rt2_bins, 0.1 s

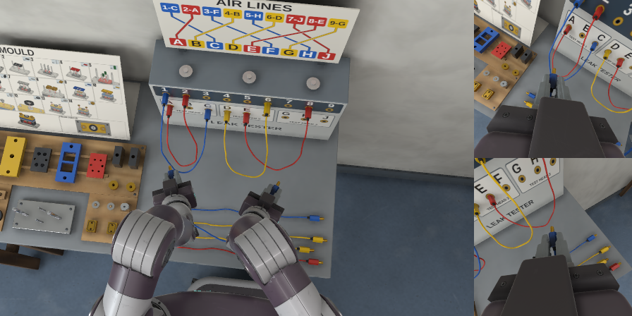R 418 -75 192, 67 -28 -69, -38 -92 1, 15. L 419 184 234, 68 24 -69, 38 -93 4, 15. Base. Camera 127 -17 1487, 28 3 -96, 11 -99 0

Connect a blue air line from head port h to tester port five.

0 129 130 129 128 128 129 254 128 128 130 128 126 126 254 128 128 128
